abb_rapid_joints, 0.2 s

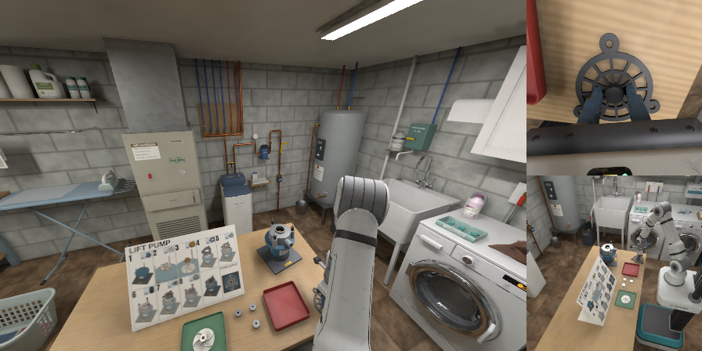R joints 42 36 126 1 18 -57, 371 -280 18, 0 0 -100, 24 -97 0, 33. Torso joints 592. Base. Camera 12 121 780, 87 -29 -39, -32 -95 0
MoveAbsJ [42.2,36.4,125.7,1.1,17.8,-57.2], vmax, fine, tool0;
g_MoveTo 33.0;
Set_torso [591.7];
Set_base [0.0,0.0,0.0];

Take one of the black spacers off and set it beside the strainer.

MoveAbsJ [42.2,34.5,126.0,1.0,19.4,-57.1], vmax, fine, tool0;
g_MoveTo 38.9;
Set_base [0.0,0.1,0.0];
